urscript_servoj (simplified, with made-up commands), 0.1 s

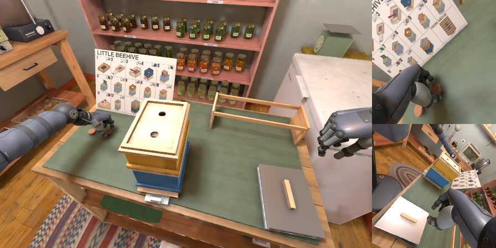R joints -24 70 51 119 115 -97 -47, 323 -387 1071, 0 0 -100, 31 95 0, 9, tips 15 30 125, 15 65 125, 6 43 74, -10 40 66, -21 39 60. L joints 67 42 -81 61 86 -39 -13, 685 286 833, 0 0 -100, -88 47 0, 14, tips 15 -26 124, 16 -68 125, 6 -43 72, -10 -41 64, -21 -39 57. Torso joints 707. Base. Camera 130 -9 1419, 69 -8 -72, -12 -99 0
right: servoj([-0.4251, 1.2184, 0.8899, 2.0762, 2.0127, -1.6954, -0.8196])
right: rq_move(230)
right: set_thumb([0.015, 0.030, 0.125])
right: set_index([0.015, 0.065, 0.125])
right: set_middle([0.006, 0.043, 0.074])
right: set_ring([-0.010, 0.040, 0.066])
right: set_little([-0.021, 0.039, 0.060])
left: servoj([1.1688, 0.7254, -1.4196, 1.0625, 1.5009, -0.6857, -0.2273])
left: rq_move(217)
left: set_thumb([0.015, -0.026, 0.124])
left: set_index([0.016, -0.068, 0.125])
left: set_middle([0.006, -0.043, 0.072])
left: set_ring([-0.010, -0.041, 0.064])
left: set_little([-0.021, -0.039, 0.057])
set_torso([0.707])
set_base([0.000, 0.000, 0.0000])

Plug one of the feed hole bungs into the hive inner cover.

right: rq_move(231)
right: set_index([0.015, 0.064, 0.125])
right: set_middle([0.006, 0.043, 0.073])
left: servoj([1.1732, 0.7297, -1.4208, 1.0735, 1.4950, -0.6897, -0.2162])
left: rq_move(255)
left: set_thumb([0.016, -0.040, 0.120])
left: set_index([0.017, -0.054, 0.121])
left: set_middle([0.006, -0.043, 0.069])
left: set_ring([-0.010, -0.041, 0.061])
left: set_little([-0.020, -0.039, 0.055])
set_base([0.000, 0.000, 0.0001])
